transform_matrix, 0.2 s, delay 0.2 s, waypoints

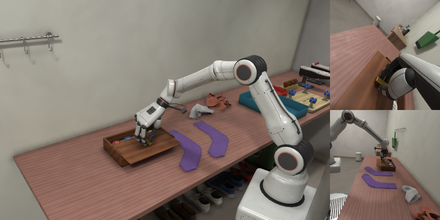R 711 3 86, 14 -3 -99, 35 94 2, 14, tips 21 43 176, 35 78 178, 8 78 178, -14 61 79, -31 59 72. Camera 62 1028 871, 43 -79 -45, -86 -51 7
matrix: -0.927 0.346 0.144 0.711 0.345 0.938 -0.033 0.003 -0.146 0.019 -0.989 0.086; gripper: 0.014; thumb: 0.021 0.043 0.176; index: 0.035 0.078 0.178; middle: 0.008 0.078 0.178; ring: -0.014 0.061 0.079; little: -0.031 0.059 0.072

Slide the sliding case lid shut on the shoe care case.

matrix: -0.929 0.341 0.145 0.757 0.341 0.940 -0.032 -0.015 -0.147 0.020 -0.989 0.086; gripper: 0.000; thumb: 0.023 0.070 0.168; index: 0.031 0.065 0.173; middle: 0.008 0.064 0.171; ring: -0.015 0.061 0.079; little: -0.030 0.059 0.072
